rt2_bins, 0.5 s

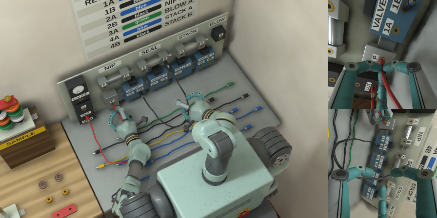R 475 -164 211, 88 23 -42, 47 -23 85, 42, tips 0 -29 132, 25 14 132, -25 14 132. L 643 63 76, 100 -2 -5, -5 -76 -64, 6, tips 0 10 132, 9 -6 132, -9 -6 133. Base. Camera -333 335 1761, 45 -23 -86, -47 -88 -1

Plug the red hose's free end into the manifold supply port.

0 128 128 128 128 128 128 179 128 128 128 128 128 128 128 128 128 132 128 128 128 128 128 255 128 128 128 127 128 127 129 128 127 128 128 128
